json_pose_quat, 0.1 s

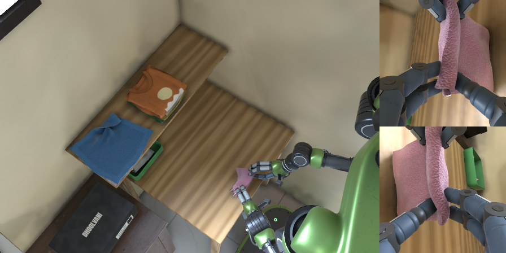R 340 -66 910, 74 54 -41, 48 0 88, 7, tips 0 -14 146, 12 9 148, -12 11 147. L 340 27 911, 74 -53 -41, -48 0 -88, 6, tips 0 17 145, 12 -7 147, -12 -6 147. Base. Camera 188 499 2493, 29 -34 -90, -81 -58 -4
{"right": {"position": [0.340, -0.066, 0.910], "rotation": [0.176, 0.483, 0.686, 0.514], "gripper": 0.007, "thumb": [0.000, -0.014, 0.146], "index": [0.012, 0.009, 0.148], "middle": [-0.012, 0.011, 0.147]}, "left": {"position": [0.340, 0.027, 0.911], "rotation": [0.177, -0.487, 0.684, -0.514], "gripper": 0.006, "thumb": [0.000, 0.017, 0.145], "index": [0.012, -0.007, 0.147], "middle": [-0.012, -0.006, 0.147]}, "base": [0.000, 0.000, 0.000]}

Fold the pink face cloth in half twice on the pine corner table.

{"right": {"position": [0.362, -0.064, 0.928], "rotation": [0.180, 0.480, 0.684, 0.519], "gripper": 0.000, "thumb": [0.000, 0.002, 0.139], "index": [0.012, -0.004, 0.142], "middle": [-0.012, 0.000, 0.142]}, "left": {"position": [0.362, 0.029, 0.928], "rotation": [0.183, -0.483, 0.683, -0.517], "gripper": 0.000, "thumb": [0.000, 0.003, 0.139], "index": [0.012, 0.005, 0.141], "middle": [-0.012, 0.006, 0.142]}}
